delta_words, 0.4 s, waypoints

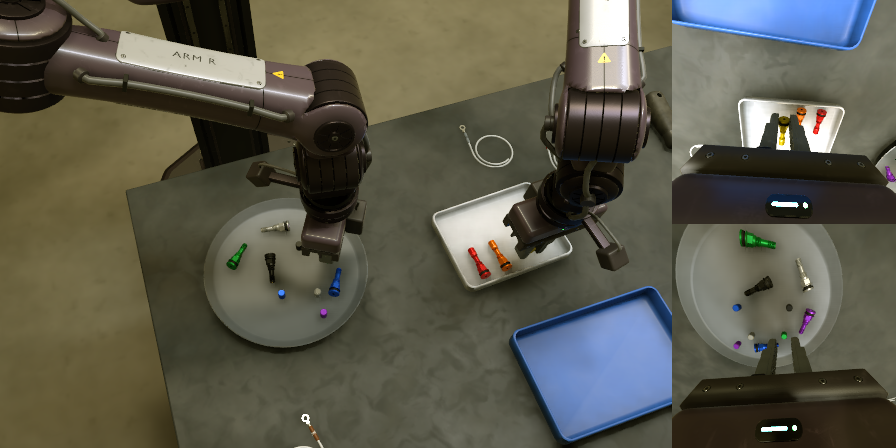R -2 774 392, 0 100 0, 19 0 98, 20. L 278 774 394, -2 100 5, -93 0 -36, 15. Base. Camera 824, 1 88 48, 100 -1 0

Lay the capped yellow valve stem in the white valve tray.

R right 1 away 1 tipaway 0 L right 4 down 1 away 1 tipaway 0 close 15 B500500500
